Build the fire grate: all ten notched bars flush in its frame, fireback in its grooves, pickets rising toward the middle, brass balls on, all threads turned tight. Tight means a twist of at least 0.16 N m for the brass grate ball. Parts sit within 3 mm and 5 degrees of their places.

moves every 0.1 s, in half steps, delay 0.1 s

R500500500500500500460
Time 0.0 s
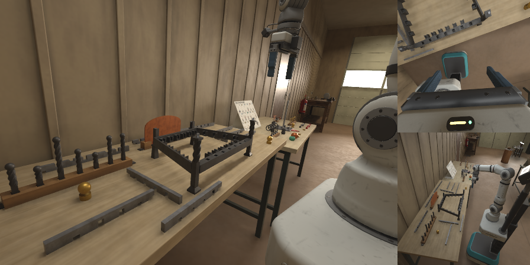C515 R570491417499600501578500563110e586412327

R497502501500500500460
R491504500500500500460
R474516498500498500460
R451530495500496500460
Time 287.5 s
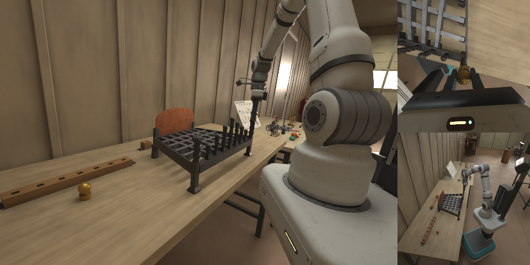C515 R568536466499600500528500596031e572423389

R500500500500528500500
R500500500500554500500
R500500500500584500500
R500500500500606500500
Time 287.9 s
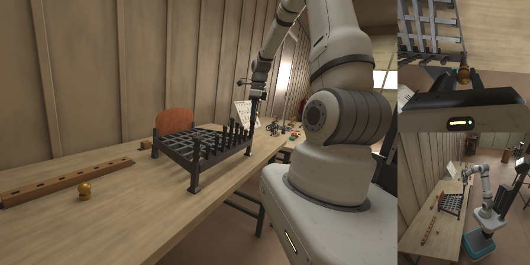C515 R568536466499600501560500580031e572423389

R500500500500616500500
R500500500500618500500
R500500500500620500500
R500500500498620499500
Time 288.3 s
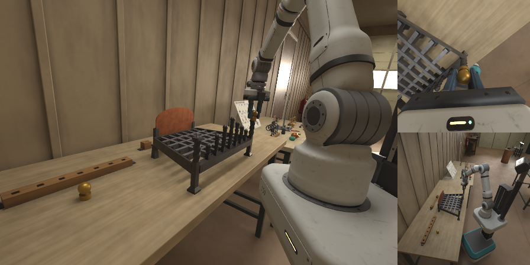C515 R568536466499600501600501507031e572423389

R500500500498620499500
R500500500500618500500
R500500500501618498500
R500500500501620498500
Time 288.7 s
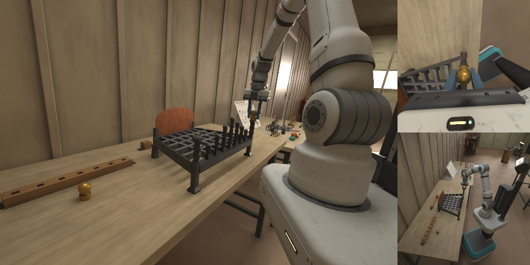C515 R568536466499600501570501428031e572423389

R500500500500620500500
R500500500500618500500
R500500500500618500500
R500500500500616500500
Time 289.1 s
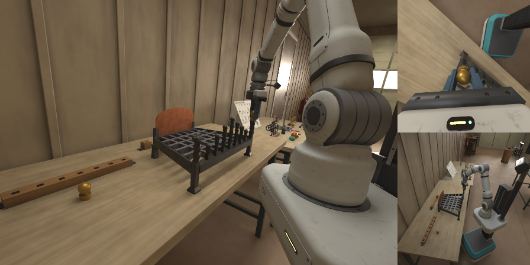C515 R568536466500600501491501400031e572423389

R499500502500604500500
R499500502500588500500
R499500502500572500500
R499500502500558500500
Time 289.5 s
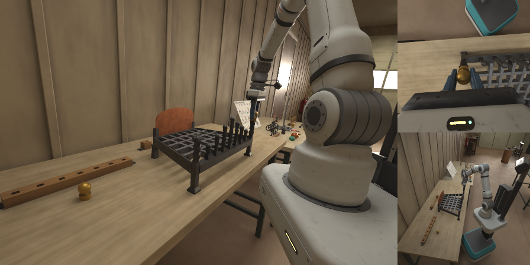C515 R568536465500600501432500427031e572423389

R499500502500544500500
R499500502500532500500
R499500502500518500500
hold
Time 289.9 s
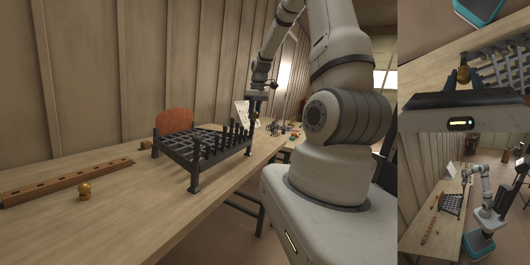C515 R568536465500600501416500445031e572423389

hold
R499500502500502500517
hold
hold
hold
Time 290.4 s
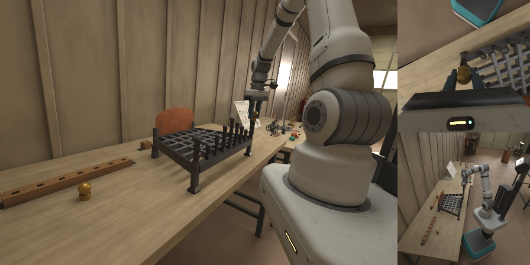C515 R568536466500600501416500446040e572424389

hold
hold
R500498500
R500494500
R500486500
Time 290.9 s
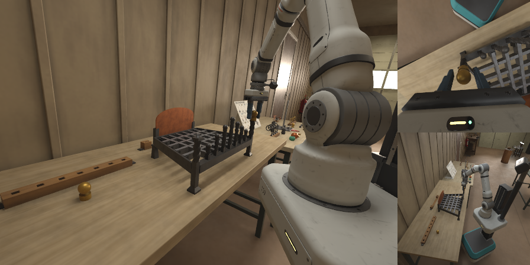C515 R568536466500600500416500446048e572423389

R500466500
R497444498500498500508
R487430488500492500500
R469432475500484500500
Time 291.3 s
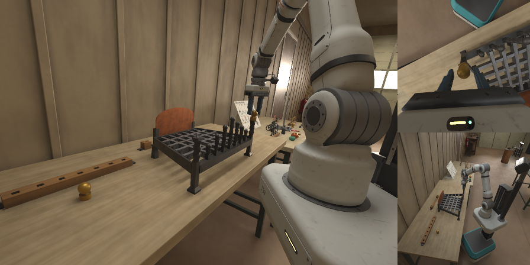C515 R567527465500600501416500445048e572421383

R443454459500472500500
R422480441500462500500
R409504432500454500500
R404516428497450500500
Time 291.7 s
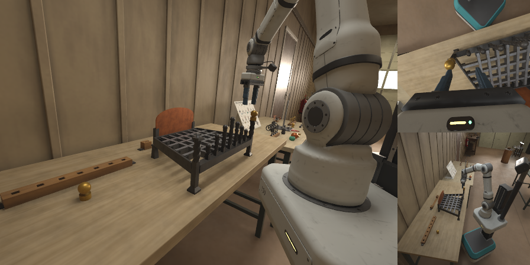C515 R554519456500600501431501428056e568417373

R402526427497450500500
R402530427499450502500
R403532426499450502500
R403532426499450502500
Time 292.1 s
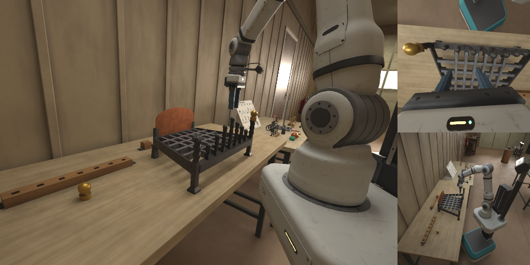C515 R534524440500600500461500408056e563416367

R402534427499450502500
R402532427499450502500
R402532427499450502500
R402532427499450502500
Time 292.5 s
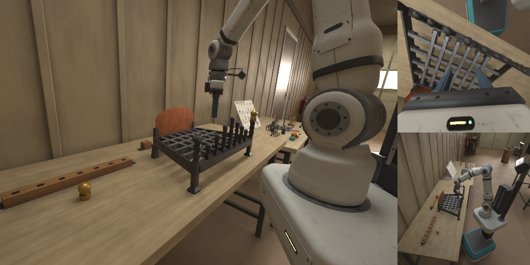C515 R513531425500600500497500400056e556416365

R402532427499450502500
R401532429499450502500
R401532429499450502500
R399534428499450502500
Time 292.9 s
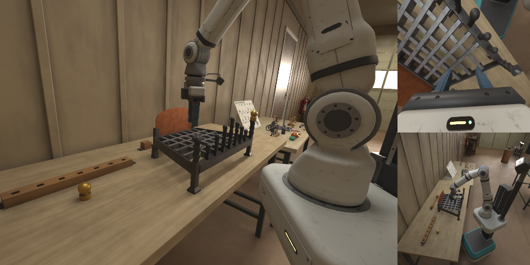C515 R492538409500600500533500405056e545419364

R400532426499450502500
R402532427499450502500
R401532429499450502500
R399534428499450502500
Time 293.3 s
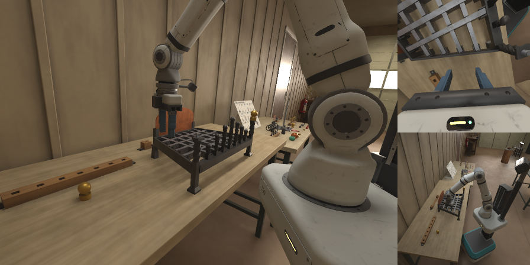C515 R472544394500600500564500423056e531424363

R399534428500450500500
R399532428500450500500
R399532428499450502500
R401534429499452502500
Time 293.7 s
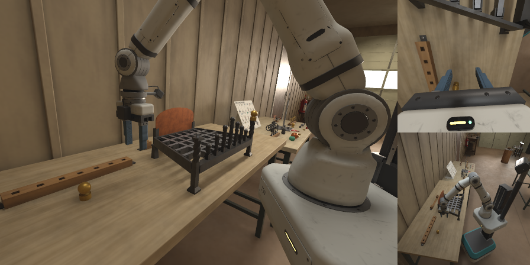C515 R451551379501600501587500451056e516432358

R407538433499454502500
R416542439499458502500
R438548456499468502500
R463546473499480502500
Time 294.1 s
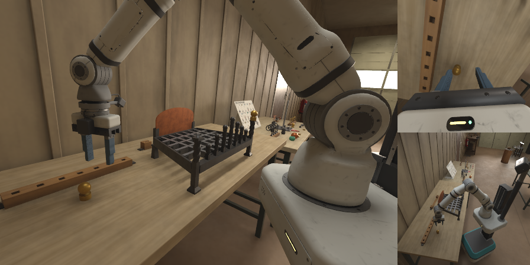C515 R432559365500600500598500481056e503443353

R484534488
R495518496
R500506500500500500500
hold
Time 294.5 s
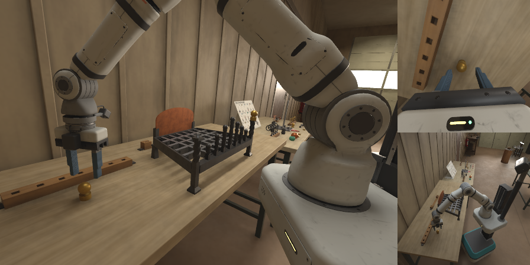C515 R429565362500600500599500487056e499446353

hold
R497504500
R494510498
R492522497
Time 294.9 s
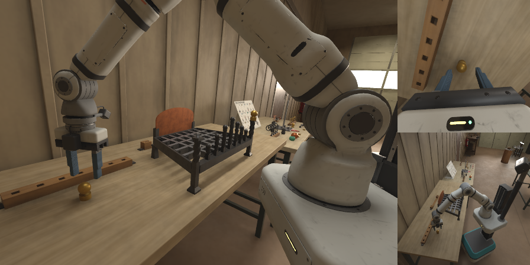C515 R429566363500600500599500487056e499447353

R491532496
R494538498
R498538499
R500536500
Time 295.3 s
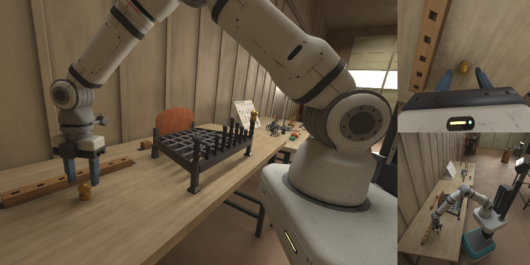C515 R427573362500600500599500487056e495452353

R500532500
R500524500
R500512500
hold
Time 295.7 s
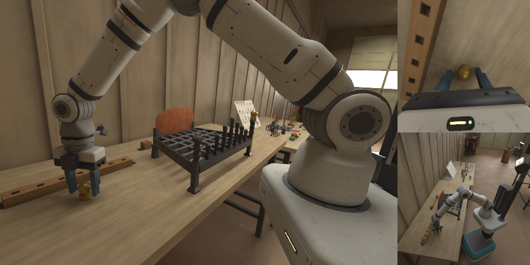C515 R427579362500600500599500487056e493455353

hold
R500500500500500500460
R500500500500500500460
R501500498500500500460
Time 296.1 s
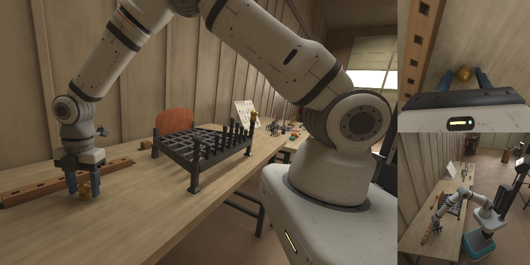C515 R427579362500600500599500487048e493455353

R501500498500500500460
R500498500500500500460
hold
hold
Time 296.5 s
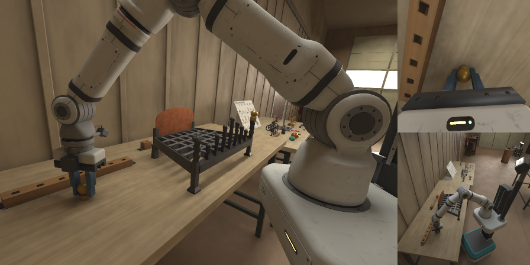C515 R427579362500600500599500487030e493455353

hold
R502494501
R506484502500498500500
R521462505500492500500
R543442509500484500500
R570428516499472502500
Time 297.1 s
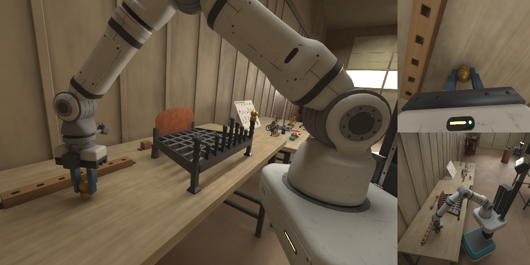C515 R430574363500600500600500491030e498448353

R591426521500464500500
R602426526500460500500
R605428526500460497500
R605428526500460497500
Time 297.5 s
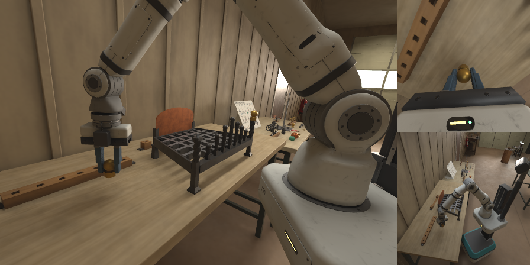C515 R449559367499600500599501517030e516432354

R604428523500458497500
R606426524500458500500
R605426526500458500500
R605428526500458497500
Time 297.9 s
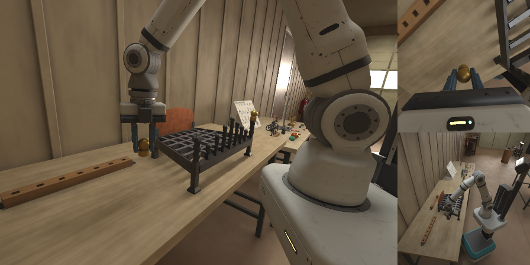C515 R471544372499600500589501546030e538419353

R603430525500460497500
R603434525501460498500
R600444525501460498500
R582470520501466498500
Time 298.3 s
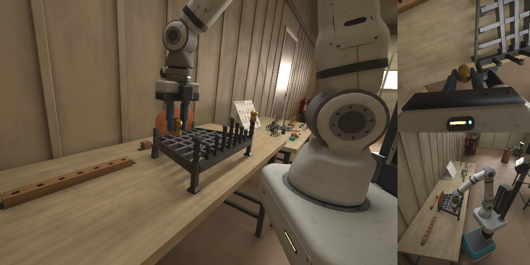C515 R492530377499600500572501570030e562413348

R557494514500476497500
R530506507500488497500
R512508504
hold
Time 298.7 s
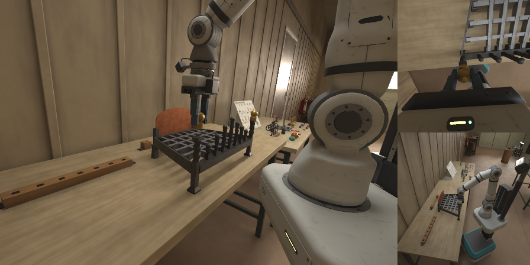C515 R503529380500600500561500579030e567412346

hold
hold
R498500499
R495502496499500502500
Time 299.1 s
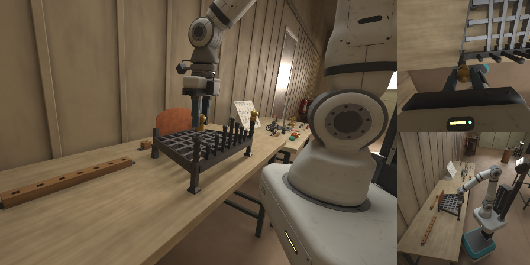C515 R503529380500600500561500579030e567412346

R494506495
R497508498
R498510499
R500510500
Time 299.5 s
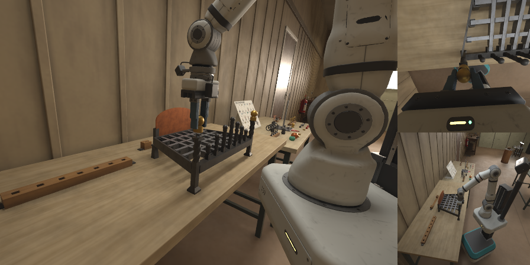C515 R502531379500600499561501579030e565412347

R500510500
R500510500
R500510500
R500508500
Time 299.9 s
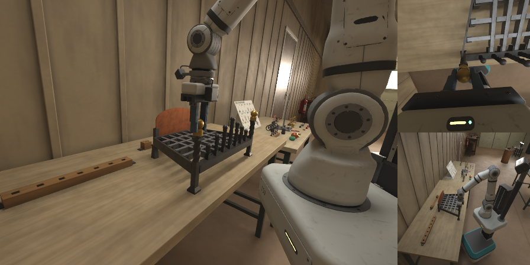C515 R502533379500600500561500579031e564412348

hold
hold
R499506502502522501500
R499506502502546501500
R499506502500574500500
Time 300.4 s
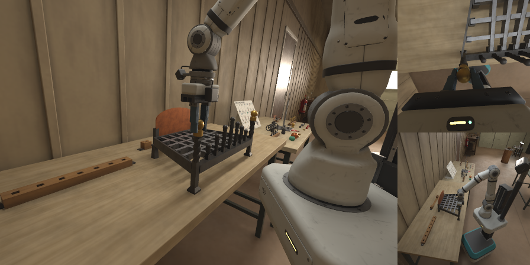C515 R502533379499600500569500573030e564412348

R499506502500596500500
R499506502500608500500
R499508502500608500500
R500508503500608500500
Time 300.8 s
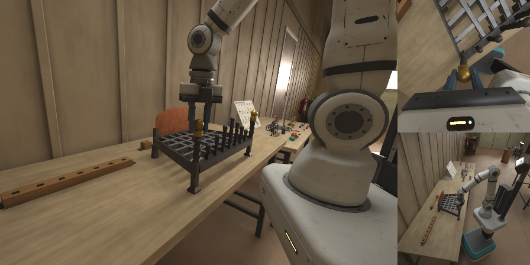C515 R502533379499600500599501513030e564412348

R500508503500610500500
R500508503500610500500
R502508501500610500500
R502508501500608500500
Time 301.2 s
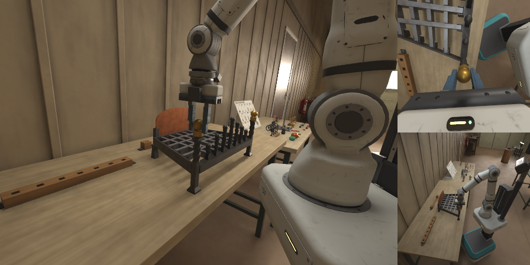C515 R502533379499600500579501439030e564412348

R502508501500608500500
R502508501500610500500
R502508501500606500500
R503506500500588500500
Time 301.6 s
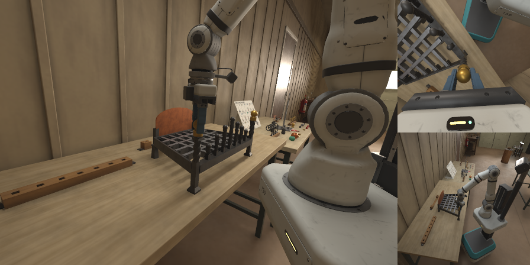C515 R502534379499600500513500401030e564413348

R503506500500564500500
R503506500500536500500
hold
hold
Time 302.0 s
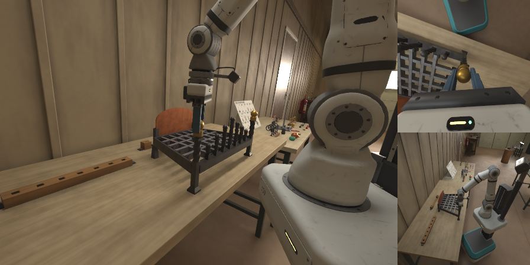C515 R502534380499600500475500403030e564412348

hold
R500498500
hold
hold
hold
R500500500500500500510
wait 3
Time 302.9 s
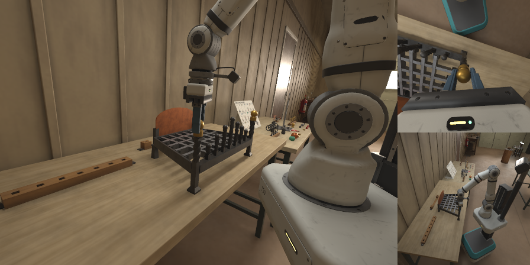C515 R502534380499600500474500403037e564412348

hold
hold
R500502500500490500500
R503504500498468499500
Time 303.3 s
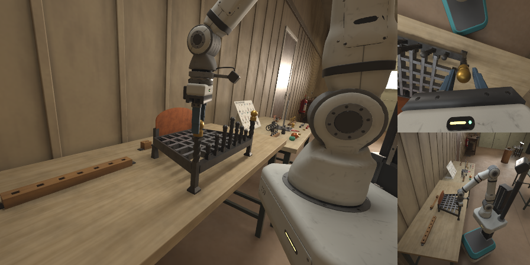C515 R502534380499600500477500403040e564413348

R503506500498440499500
R503504500500408500500
R500502500502386501500
R500500500500378500500
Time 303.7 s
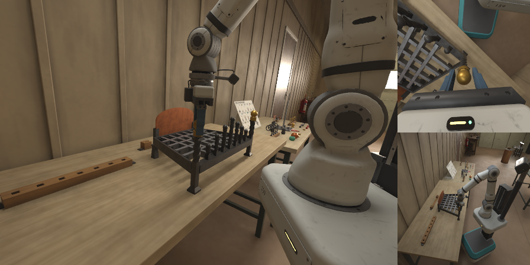C515 R502535379499600500537500407040e563413348

R500500500500378500500
R500500500500378500500
R500500500500378500500
R500500500500378500500
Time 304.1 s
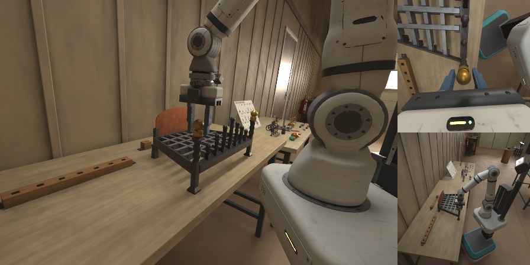C515 R502535379499600500595501470040e563413348

R500500500500378500500
R500498500500376500500
R500498500500376500500
R500500500500378500500
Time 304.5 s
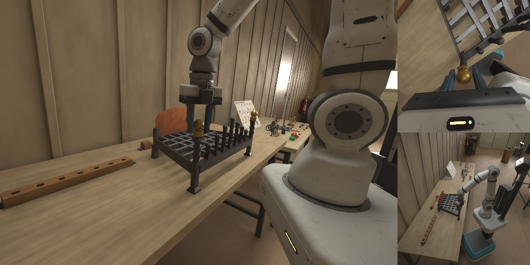C515 R502534379499600500583501556040e563413348

R500500500500378500500
R500500500500378500500
R500500500500378500500
R500500500500376500500
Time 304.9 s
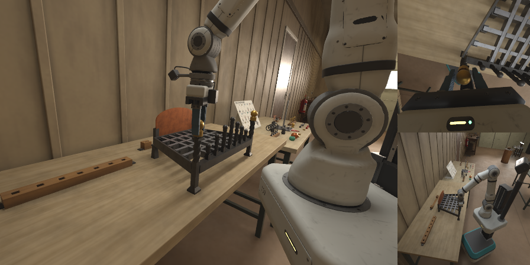C515 R502535379499600500509500600040e563413348

R500500500500376500500
R500500500500378500500
R500500500500378500500
R500500500500376500500
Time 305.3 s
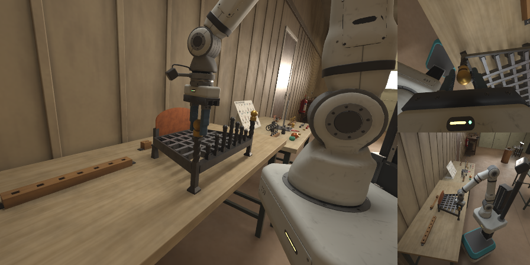C515 R502535379499600499428500569040e563413348

R500500500500376500500
R500500500500378500500
R500500500500378500500
R500500500500378500500
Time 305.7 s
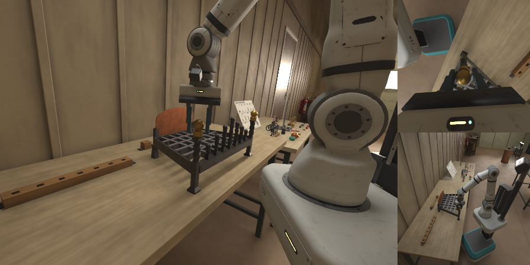C515 R502535379500600500401500487040e563413348

R500500500500386500500
R500500500499410502500
R500498500499438502460
R502498501500470500500
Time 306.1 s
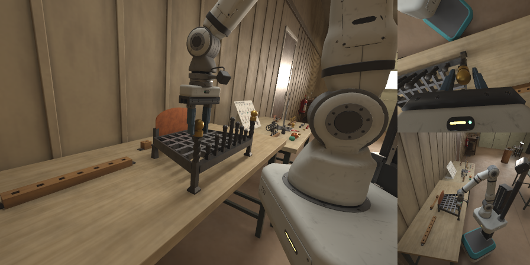C515 R502535379499600499431499428040e563413348

hold
hold
R500500500
hold
R500500500500510500500
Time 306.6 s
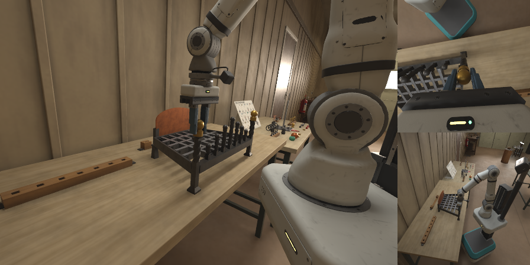C515 R502534379500600500433500425031e563413348

R500500500500532500500
R500500500500562500500
R500500500500592500500
R500500500500612500500
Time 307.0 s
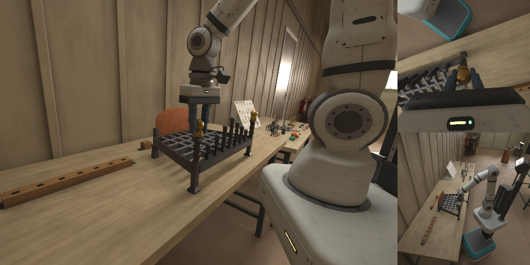C515 R502534379500600500413499450031e563413348

R500500500500622500500
R500500500500624500500
R500500500501622498500
R500500500501622498500
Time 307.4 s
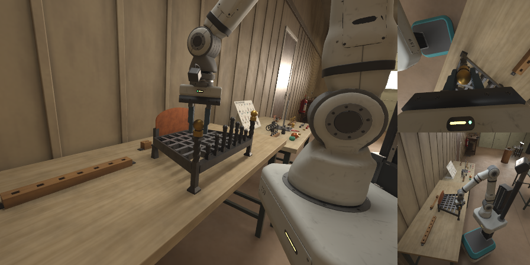C515 R502535379499600499406499535031e563413348

R500500500500624500500
R500500500500624500500
R500500500500622500500
R500500500500622500500
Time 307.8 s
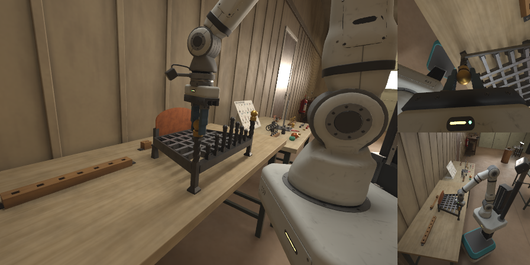C515 R502535379499600500468500595031e563413348

R500500500500624500500
R500500500500624500500
R500500500500622500500
R500500500500622500500
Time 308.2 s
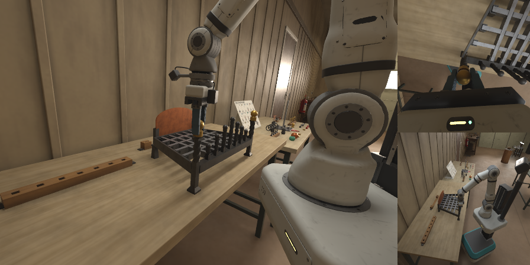C515 R502535379499600500554500584031e563413348

R500500500500624500500
R500500500500624500500
R500500500500622500500
R500500500500622500500
